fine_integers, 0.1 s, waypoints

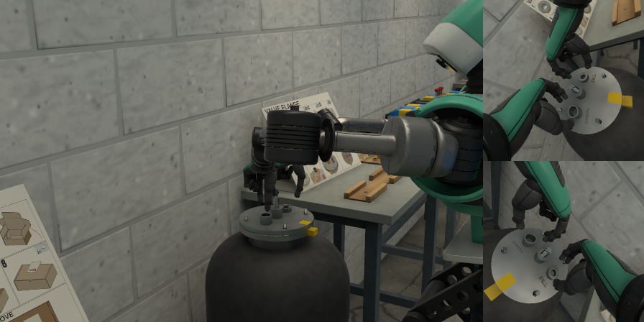R 535 -50 81, 4 0 -100, 92 38 3, 43, tips 15 18 125, 23 77 126, 6 76 125, -10 41 66, -21 40 60. L 537 57 85, 4 -1 -100, -65 76 -3, 44, tips 15 -17 125, 24 -76 125, 6 -77 125, -10 -40 66, -22 -39 60. Base. Camera -185 1253 567, 53 -81 -26, -84 -55 -3
53503,-5044,8075,17307,25796,275,4302,1470,1843,12484,2317,7656,12559,595,7633,12499,-981,4067,6634,-2101,3952,5955,53728,5716,8526,-10712,29213,-316,4423,1505,-1717,12451,2378,-7604,12539,643,-7676,12540,-959,-4036,6638,-2167,-3949,5955,0,0,0

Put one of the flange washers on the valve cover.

53500,-5009,10726,17427,25795,306,4266,1538,1758,12478,2297,7757,12581,598,7616,12494,-982,4067,6633,-2122,3957,5930,53751,5747,10898,-10664,29285,-136,4415,1513,-1727,12453,2382,-7610,12537,641,-7671,12544,-959,-4039,6651,-2134,-3951,5891,-4,41,1
